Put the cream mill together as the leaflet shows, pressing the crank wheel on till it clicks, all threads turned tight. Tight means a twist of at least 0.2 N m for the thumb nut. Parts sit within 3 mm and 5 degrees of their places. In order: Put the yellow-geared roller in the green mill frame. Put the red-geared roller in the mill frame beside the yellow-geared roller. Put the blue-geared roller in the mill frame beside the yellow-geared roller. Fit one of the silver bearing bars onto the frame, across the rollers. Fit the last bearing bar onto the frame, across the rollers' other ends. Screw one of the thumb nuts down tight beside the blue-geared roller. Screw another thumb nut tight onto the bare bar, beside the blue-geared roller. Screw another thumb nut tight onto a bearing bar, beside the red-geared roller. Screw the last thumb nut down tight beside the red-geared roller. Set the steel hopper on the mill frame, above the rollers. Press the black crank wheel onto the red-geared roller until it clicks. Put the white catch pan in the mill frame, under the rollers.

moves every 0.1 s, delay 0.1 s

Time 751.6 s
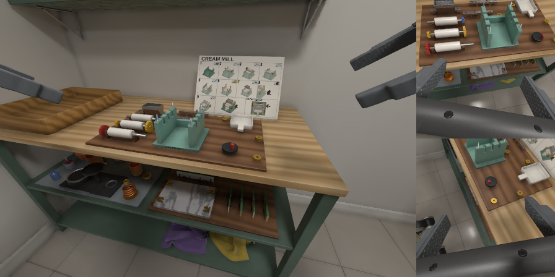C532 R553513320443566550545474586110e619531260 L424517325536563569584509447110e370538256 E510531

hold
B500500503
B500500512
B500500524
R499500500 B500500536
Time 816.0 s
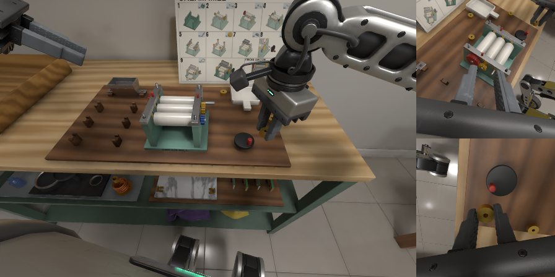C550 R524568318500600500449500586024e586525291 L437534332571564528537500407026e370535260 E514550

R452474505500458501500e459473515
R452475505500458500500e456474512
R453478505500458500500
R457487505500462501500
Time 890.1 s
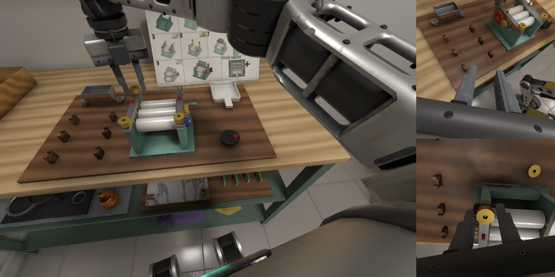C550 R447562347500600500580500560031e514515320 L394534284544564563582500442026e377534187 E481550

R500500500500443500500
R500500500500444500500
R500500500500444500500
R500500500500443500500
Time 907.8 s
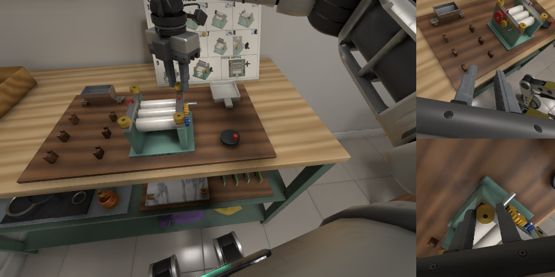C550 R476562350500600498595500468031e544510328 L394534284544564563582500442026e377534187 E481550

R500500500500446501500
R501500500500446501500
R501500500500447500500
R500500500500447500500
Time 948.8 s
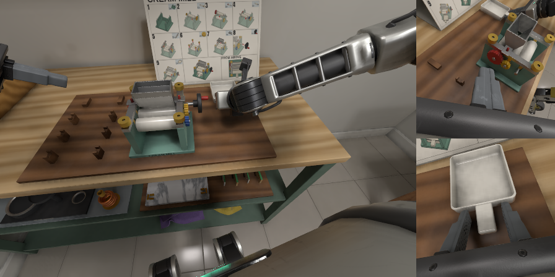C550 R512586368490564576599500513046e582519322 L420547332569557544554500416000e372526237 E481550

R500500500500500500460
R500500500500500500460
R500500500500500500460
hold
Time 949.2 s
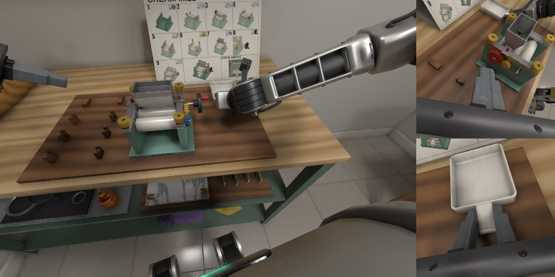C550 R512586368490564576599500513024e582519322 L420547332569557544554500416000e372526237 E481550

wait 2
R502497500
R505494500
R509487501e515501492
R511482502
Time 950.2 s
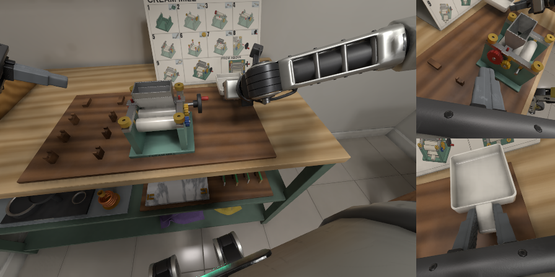C550 R518578369490565576599500513024e590518317 L420548332569557544554500416000e372527237 E481550

hold
hold
B496500500
B485500500
B470500500
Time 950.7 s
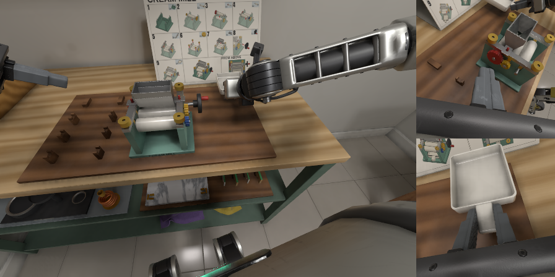C551 R518578368490565575599500513024e591517315 L420548332569557544554500416000e373526236 E481550

B457500500
B448500500
B445500500
B448500499
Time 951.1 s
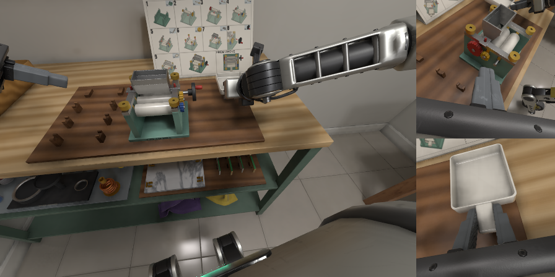C550 R518578369490565576599500513024e590518317 L420548332569557544554500416000e372527237 E481550

B457500499
B469500500
B484500500
hold
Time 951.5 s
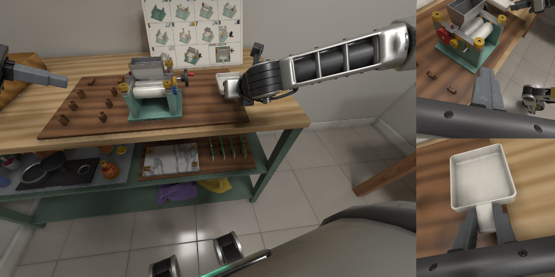C550 R518578369490565576599500513024e590518318 L419548332569557544554500416000e372527238 E481550

hold
hold
hold
hold
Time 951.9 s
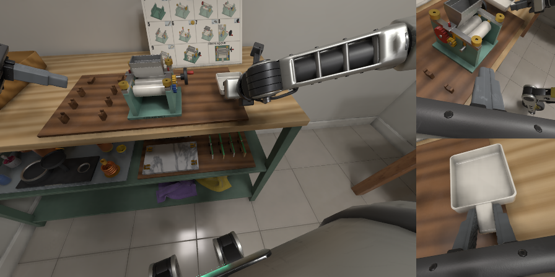C550 R518578369490565576599500513024e590518317 L420548332569557544554500416000e372527237 E481550

R499499499
R496494496
R492487493
R485477488
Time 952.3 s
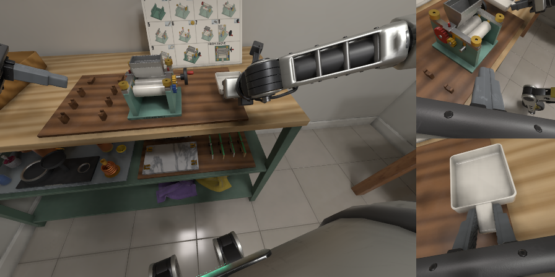C550 R516575367490565576599500513024e589516317 L420548332569557544554500416000e372527237 E481550

R478468483
R474464479e480477506
R472463477e476475506
R470467475e471475506
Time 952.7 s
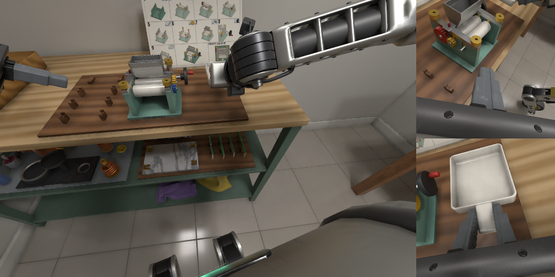C550 R503558357490565576599500513024e580507320 L420548332569557544554500416000e372527237 E481550

R467472473e466478507
R464476471e461479506
R463480470e457479504
R462484469501499500500e454481501
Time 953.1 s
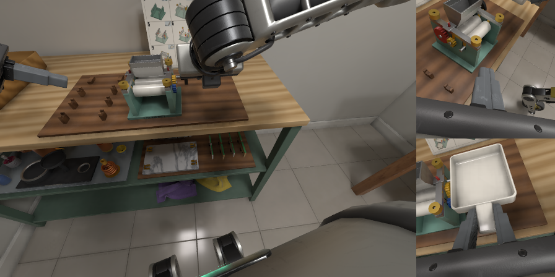C550 R490549345491565576599500513024e563497322 L420548332569557544554500416000e372526237 E481550

R461487469e452485499
R461495469e449490497
R461503468e448495496
R462511468e447500494
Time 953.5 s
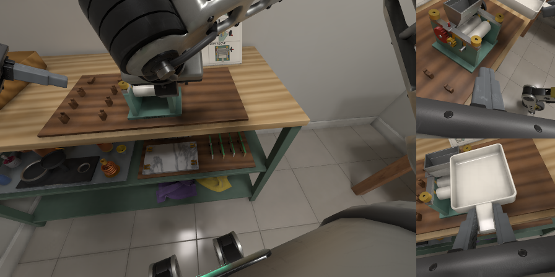C550 R471548328490564576599499513024e540493320 L420548332569557544554500416000e372527237 E481550

R464517471e450505492
R471524477e457511493
R479533483e465516496
R488542489e473521499
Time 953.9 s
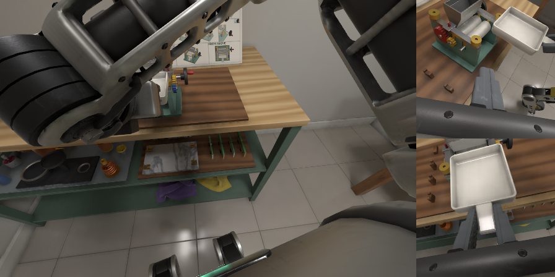C550 R460558320490564576599499513024e520497317 L420548332569557544554500416000e372527237 E481550

R494548494e478525501
R497546497
R498540498
R498529498
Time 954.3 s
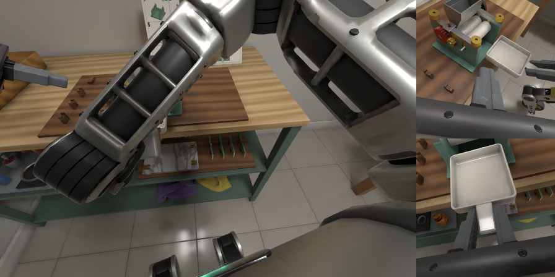C550 R458578318490564576599500513024e512509317 L420548332569557544554500416000e372527237 E481550

R499517499
R500507500
hold
hold
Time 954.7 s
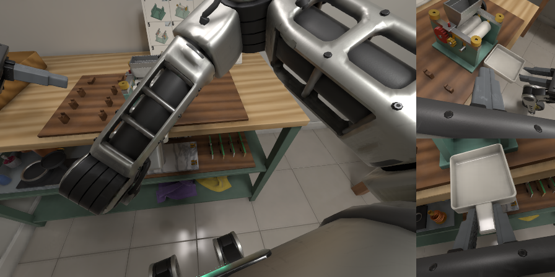C550 R458583317490564576599500514024e510512317 L420548332569557544554500416000e372527237 E481550

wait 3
R500498501
hold
hold
R500500500
hold
R500500502
R499500505501500501500
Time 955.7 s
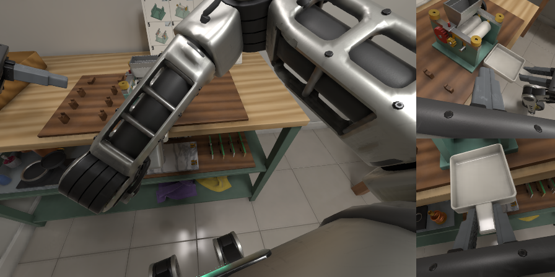C550 R458583318490564576599500514024e510511318 L420548332569557544554500416000e372527237 E481550

R498500508
R498500510
R499500510
R499499509
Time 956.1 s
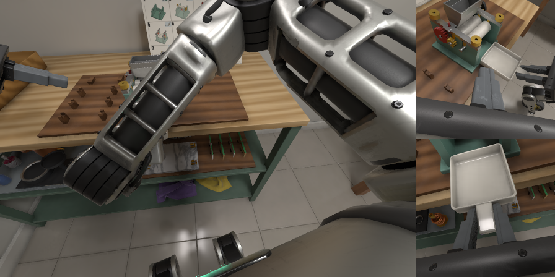C550 R457583322489564576599500514024e512512319 L420548332569557544554500416000e372527237 E481550

R499499506
R500499503
hold
R500500500
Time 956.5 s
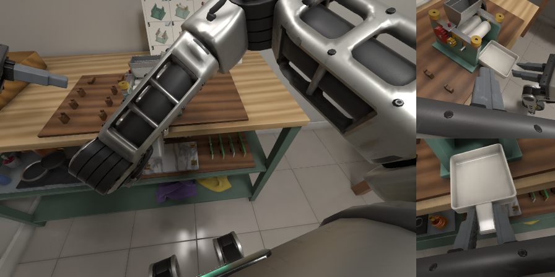C550 R457583324489564576599500514024e513511319 L420548332569557544554500416000e372527237 E481550

hold
R499500504
R499499512
R498500520
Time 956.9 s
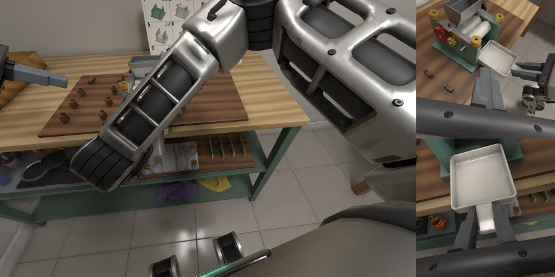C550 R456583326489564576599500514024e514512320 L420548332569557544554500416000e372527237 E481550

R496500527
R496500532e508498503
R496500536501500500500
R496499536
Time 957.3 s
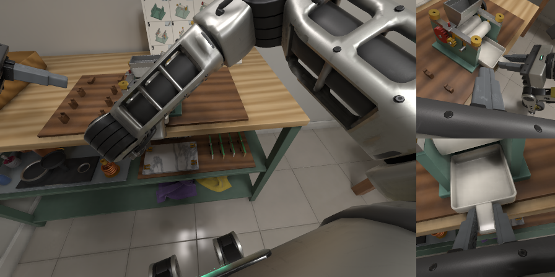C550 R454583340490564576599500514024e518511321 L420548332569557544554500416000e372526237 E481550

R496500533
R496500529
R497499523
R498499514
